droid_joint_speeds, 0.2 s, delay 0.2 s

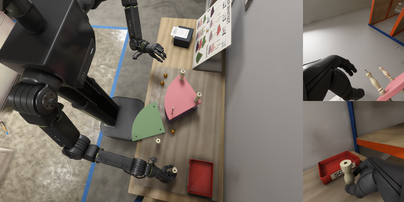R joints -2 24 2 80 21 -20 67, 543 -367 62, 61 46 -65, 61 -79 1, 8, tips 14 24 104, 14 52 105, 5 37 52, -9 36 47, -18 35 43. L joints 40 66 -108 112 -99 -72 146, 403 189 212, 82 -43 -37, -33 17 -93, 40, tips 13 -13 105, 20 -66 105, 5 -66 106, -9 -34 55, -18 -33 50. Torso joints 926. Base. Camera 491 -308 941, -14 32 -94, 98 17 -8

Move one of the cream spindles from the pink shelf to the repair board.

[0.01, 0.00, -0.01, -0.05, 0.02, 0.04, -0.01, 1.00, -0.006, -0.043, 0.010, -0.004, 0.038, 0.010, 0.000, 0.000, 0.000, 0.000, 0.000, 0.000, 0.000, 0.000, 0.000, 0.00, 0.00, 0.00, 0.00, 0.00, 0.00, 0.00, 0.51, 0.000, 0.000, 0.000, 0.000, 0.000, 0.000, 0.000, 0.000, 0.000, 0.000, 0.000, 0.000, 0.000, 0.000, 0.000, 0.000, 0.000, 0.000, 0.00]
